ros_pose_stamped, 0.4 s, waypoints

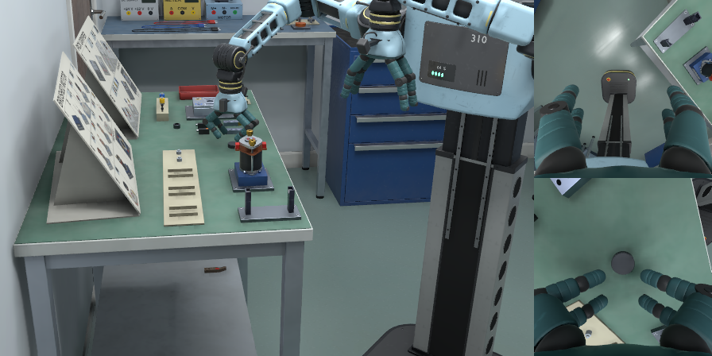R 275 -545 27, 0 0 -100, -25 97 0, 38, tips 18 -27 112, 19 27 112, -19 27 112, -19 -27 112. L 408 -52 273, 0 0 -100, 0 -100 0, 112, tips 19 66 131, 19 -66 131, -19 -66 131, -19 66 131. Base. Camera 1591 556 657, -74 -55 -40, -60 80 2
right_pose: {position: {x: 0.2753, y: -0.5454, z: 0.0271}, orientation: {x: -0.128, y: 0.992, z: 0.002, w: 0.000}}
right_gripper: {position: 0.0380}
right_thumb: {thumb_x: 0.0183, thumb_y: -0.0270, thumb_z: 0.1118}
right_index: {index_x: 0.0186, index_y: 0.0272, index_z: 0.1117}
right_middle: {middle_x: -0.0186, middle_y: 0.0274, middle_z: 0.1117}
right_ring: {ring_x: -0.0186, ring_y: -0.0274, ring_z: 0.1117}
left_pose: {position: {x: 0.4082, y: -0.0516, z: 0.2727}, orientation: {x: -1.000, y: 0.000, z: 0.001, w: 0.001}}
left_gripper: {position: 0.1117}
left_thumb: {thumb_x: 0.0186, thumb_y: 0.0661, thumb_z: 0.1310}
left_index: {index_x: 0.0186, index_y: -0.0661, index_z: 0.1310}
left_middle: {middle_x: -0.0186, middle_y: -0.0661, middle_z: 0.1310}
left_ring: {ring_x: -0.0186, ring_y: 0.0661, ring_z: 0.1310}
base: {forward: 0.0000, left: 0.0000, turn_left: 0.000}

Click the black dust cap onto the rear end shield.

right_pose: {position: {x: 0.2746, y: -0.5457, z: -0.0020}, orientation: {x: -0.128, y: 0.992, z: 0.001, w: 0.000}}
right_gripper: {position: 0.0377}
right_thumb: {thumb_x: 0.0183, thumb_y: -0.0271, thumb_z: 0.1119}
right_index: {index_x: 0.0186, index_y: 0.0269, index_z: 0.1119}
right_middle: {middle_x: -0.0186, middle_y: 0.0268, middle_z: 0.1120}
right_ring: {ring_x: -0.0186, ring_y: -0.0268, ring_z: 0.1120}
left_pose: {position: {x: 0.4080, y: -0.0516, z: 0.2727}, orientation: {x: -1.000, y: 0.000, z: 0.001, w: 0.001}}
